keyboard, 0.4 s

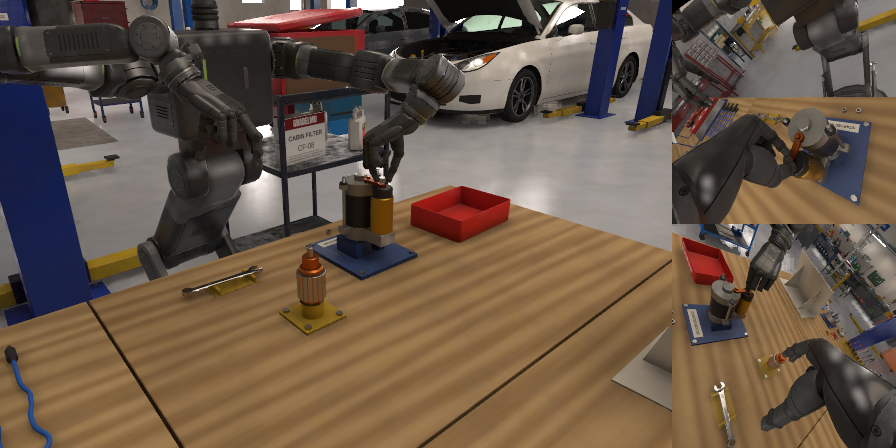R -198 231 872, 0 100 0, 97 0 -23, 94, tips 15 -8 124, 24 101 126, 7 102 125, -10 40 66, -21 39 59. L 90 310 990, 0 100 0, 100 0 -6, 2, tips 15 -34 124, 16 -58 126, 7 -44 74, -10 -40 66, -21 -39 59. Base. Camera 1312, -1 39 92, 100 2 0

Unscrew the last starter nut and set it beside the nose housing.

L> q33 x2 thumb 0 -6 -2 index 0 6 -3 middle 0 0 -4 ring 0 0 -3 little 1 0 -3
